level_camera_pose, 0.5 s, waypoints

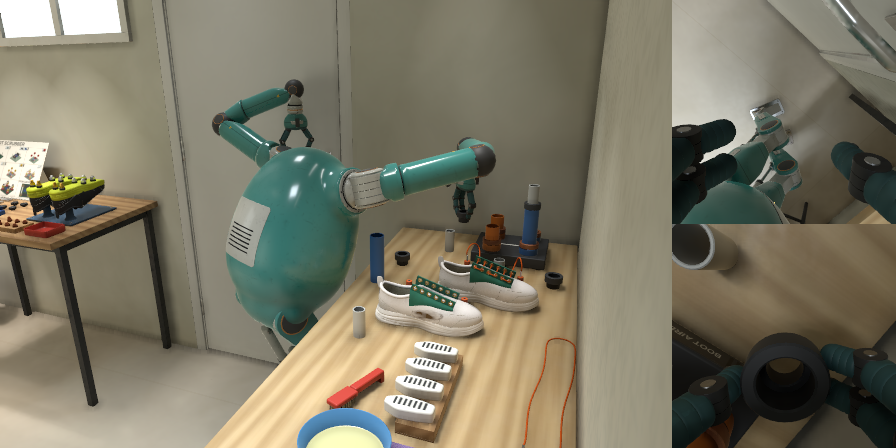R 438 596 1817, 0 100 1, -25 -1 97, 41, tips 0 -30 145, 12 29 147, -12 28 146. L -162 403 2037, -1 100 0, 97 1 26, 57, tips 0 37 145, 12 -37 146, -12 -36 146. Base. Camera 710, -1 32 95, 100 3 0
R609649704500600501475499597041t500500500i500500500m500500500 L459601759499600500597501526057t500500500i500500500m500500500 B500500500

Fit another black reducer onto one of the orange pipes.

R628634694500600500476500597027t500513496i500490497m500490498 L459601759499600500597501526058
